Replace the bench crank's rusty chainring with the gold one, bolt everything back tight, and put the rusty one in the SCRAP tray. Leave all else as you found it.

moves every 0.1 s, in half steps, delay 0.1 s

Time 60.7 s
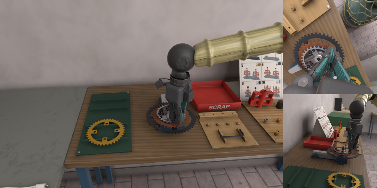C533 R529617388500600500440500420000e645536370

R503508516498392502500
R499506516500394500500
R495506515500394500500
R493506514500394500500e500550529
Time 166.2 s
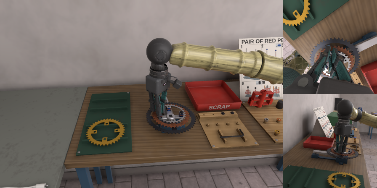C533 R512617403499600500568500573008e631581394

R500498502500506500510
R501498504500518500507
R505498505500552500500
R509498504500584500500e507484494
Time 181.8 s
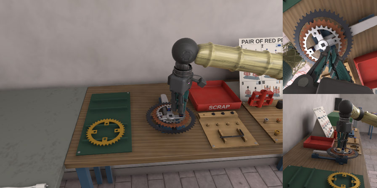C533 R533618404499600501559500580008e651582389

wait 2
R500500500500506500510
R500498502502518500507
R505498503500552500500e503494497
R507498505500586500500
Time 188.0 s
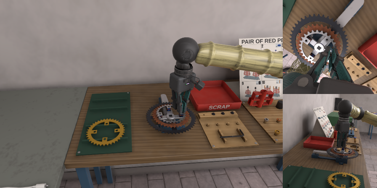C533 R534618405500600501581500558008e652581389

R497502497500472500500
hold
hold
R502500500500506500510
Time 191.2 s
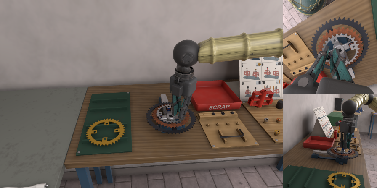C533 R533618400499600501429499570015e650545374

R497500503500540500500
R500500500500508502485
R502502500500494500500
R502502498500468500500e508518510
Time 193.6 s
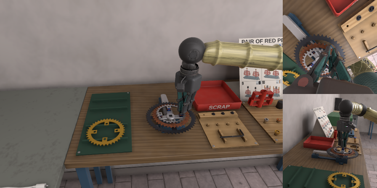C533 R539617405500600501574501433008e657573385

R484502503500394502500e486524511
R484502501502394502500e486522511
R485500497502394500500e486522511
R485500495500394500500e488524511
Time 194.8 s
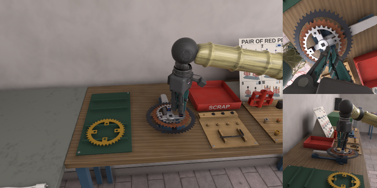C533 R533617404499600501560500580008e651582389

R505498505500552502500
R508498507500586502500e511490494
R511498506500600500500e511488494
R511498504498602500500e512482491
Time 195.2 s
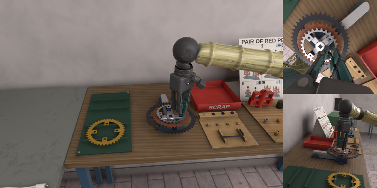C533 R534617405499600501585500553017e652580388

R511498502500604500500e514476489
R514500499500604500500e514480489
R512498498500604500500e516484490
R511500494500604500500
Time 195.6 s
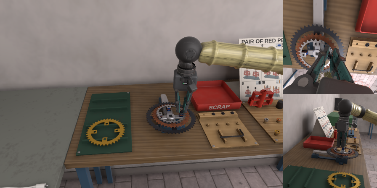C533 R537617406499600501597501478015e655576386

R509500492500602502500
R508500490500602502500
R508498488498600500500
R503500487498598500500e506480491
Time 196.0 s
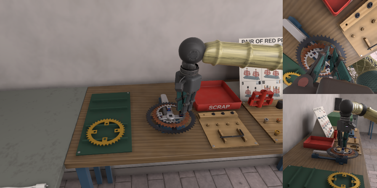C533 R539617404499600502554502416015e658571384

R501500487500600500500e504480491
R499500488500600500500e502474489
R497498486500600500500e500472490
R493498487500600500500
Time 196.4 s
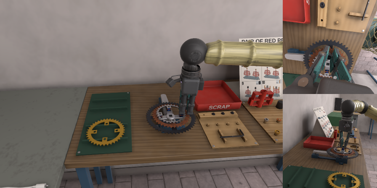C533 R540617402499600501481501402015e659565381

R492500490500602500500
R490500490500602502500
R488500492500602502500e492472490
R488500492498604500500e488472490
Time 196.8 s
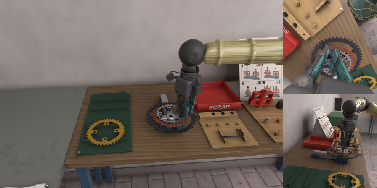C533 R538617399499600501418500442015e657558379

R487500497498604500500e485468489
R485498499500604500500e483462487
R486498501500606500500e481462488
R487498505500606500500e481462486
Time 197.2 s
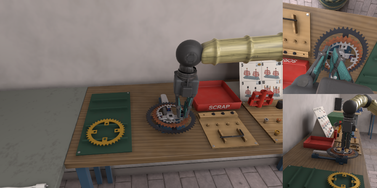C533 R536617399499600501401499517015e654551377

R490500508500608500500e480462484
R490498510500608500500e480460482
R491500508500584500500e485470487
R495500503500540500500
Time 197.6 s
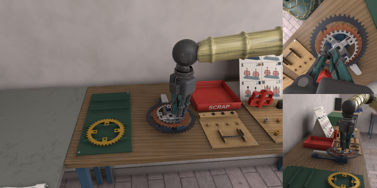C533 R533617400499600501444499583015e649542373

R500502500500508500485
R500502498500494502500
R501502496502468502500
R505502493502428500500
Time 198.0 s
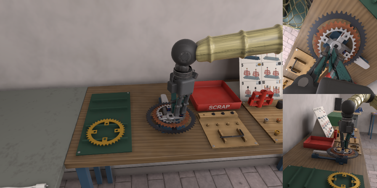C533 R533617400499600501459499591008e649541372

R509502492500400500500
R511502494500392500500e523546520
R511502496500392500500e522546518
R512502499500394500500e520542516
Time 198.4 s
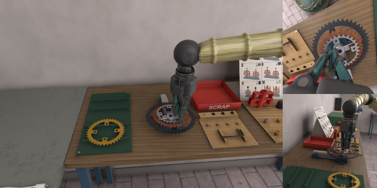C533 R534617399499600501412498548008e652547375

R513502501500394500500e519540514
R511502506500394500500e517538513
R510502508502394500500e515538513
R508502510502396500500e513536512
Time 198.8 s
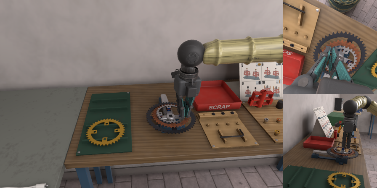C533 R537617398499600501404499471008e656556378

R507502513502396500500e509534512
R505502513502398500500e507536513
R503502514502398500500
R499502515500398500500
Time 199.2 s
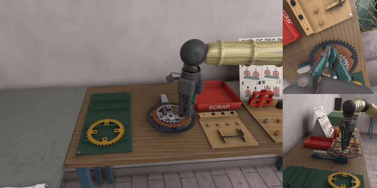C533 R540617400499600501451500413008e659563381

R497502515500398500500
R495502515502400502500
R493502514502398502500e495532513
R490502512502398500500e491532514
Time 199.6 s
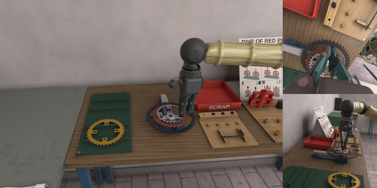C533 R540617403499600500524501403008e659568383

R488502511502398500500e488526513
R486502509502396502500e488526513
R485502507500396502500e488526513
R484500503500394500500e486522511
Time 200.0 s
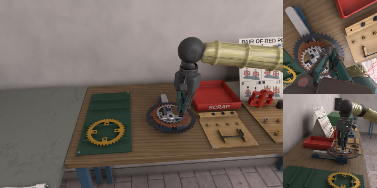C533 R539617405499600501585501447008e657574385

R484500501502394500500e486522511
R483500497502394502500
R485500495500394502500
R486500493500394500500
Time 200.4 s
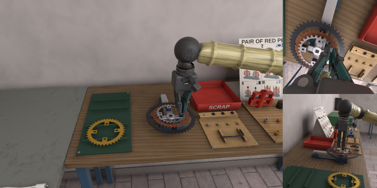C533 R536617406499600501597500522008e653578388

R488500490500398500500e490522508
R492500493500432500500e493522508
R497502497500472500500e498508502
hold
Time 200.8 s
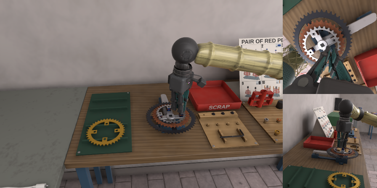C533 R533617405499600501562500578008e651582389

R500502500500498500500
hold
R500500500500500500510
R500500500500504500507
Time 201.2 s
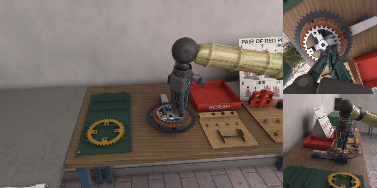C533 R533617404499600501560500580008e651582389

R500500500500512500500
R505496503500544500500
R508496507500580500500e509488494
R509498506500600502500e511488494
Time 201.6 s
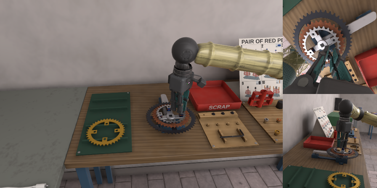C533 R534617405499600501571500570015e652581389

R511500506500604502500
R513498503500604500500
R512500499498604500500
R511500496498604500500e514480489
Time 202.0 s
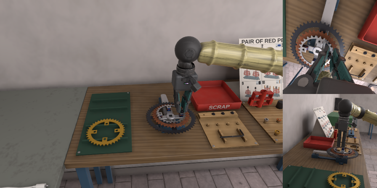C533 R536617406499600501600501501015e654577387

R511500494500602500500e512486491
R510498492500602500500
R508500490500602500500
R506500491500602500500
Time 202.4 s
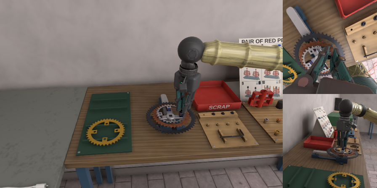C533 R539617405499600501572501430015e657573385

R504498489500600500500e508478490
R503498487500598502500e506482491
R501500487500598502500
R497500486498600500500
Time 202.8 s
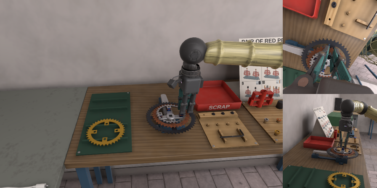C533 R540617403499600501504501400015e659567382

R493498487498600500500
R492500490500602500500e494472491
R492500490500604500500e492474491
R490500492500604500500e490470490
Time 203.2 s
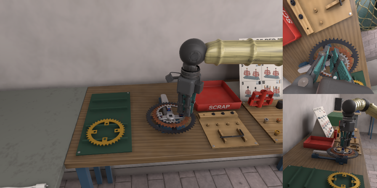C533 R539617400499600501434500425015e658561380

R486498493500602500500
R485498495500602502500
R487500499500604500500
R488500501500606500500e483466489
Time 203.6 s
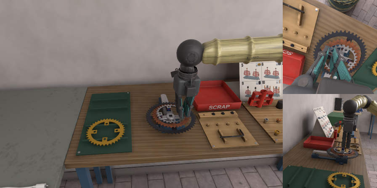C533 R536617399499600501400499493015e655553377

R487500505500608500500e481468490
R487500507500608500500e481464486
R488498509500608502500
R491500508500592502500
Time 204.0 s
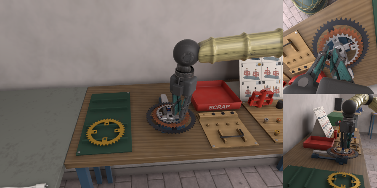C533 R534617399499600501426499567015e651545374

R497500505500548500500
R500500502500512500485
R500502500500496500500
R502502498500476500500
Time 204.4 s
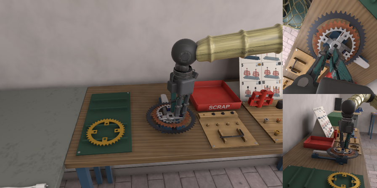C533 R533617401499600501460499592013e648540372

R503502493500436500500
R507502492500406500500e520540518
R509502492500394500500e523546520
R511502496500392500500e522544518
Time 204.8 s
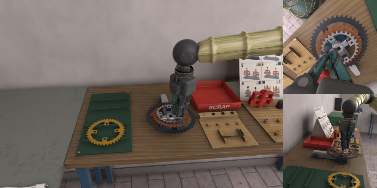C533 R534617399499600501427499568008e651545374

R512502498500390500500e520542516
R513502501500390500500e519540514
R511502504500394500500e517538513
R511502506502396500500e515538513
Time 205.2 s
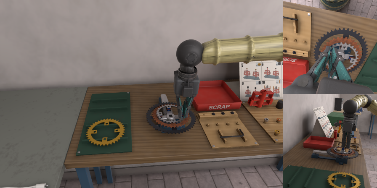C533 R537617398499600501400499494008e655554377

R510502508502396500500e513536512
R508502510502396500500e508532510
R505502513502396500500e506532511
R503502514502396500500e505534513
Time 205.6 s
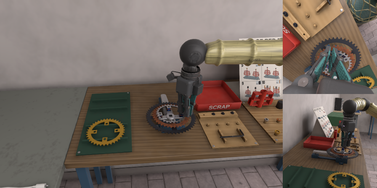C533 R539617400499600501433500426008e658561380

R501502514502396500500e502532512
R499502515502396500500e499532513
R495502515500396500500
R493502514500396500500
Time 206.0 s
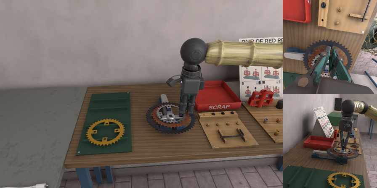C533 R540617402499600501504501400008e659568382

R490502512502396502500
R488502511502398502500
R488502509502398500500e488528513
R485502507502396500500e486528513
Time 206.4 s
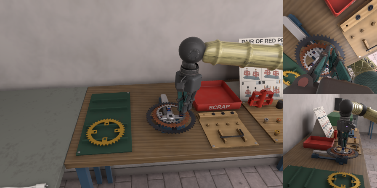C533 R539617405499600501572501431008e657572384

R485502505500396502500e486528513
R484502501500396502500e486522511
R484502499502394500500e486522511
R485500497502392500500e486524511
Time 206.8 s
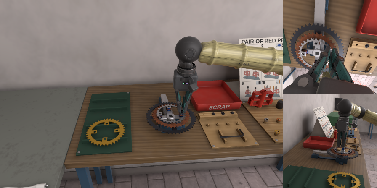C533 R536617406499600501600501501008e654577387

R486496493500392500500
R491496494500412500500
R495496497500456500500
R498498498500488500500
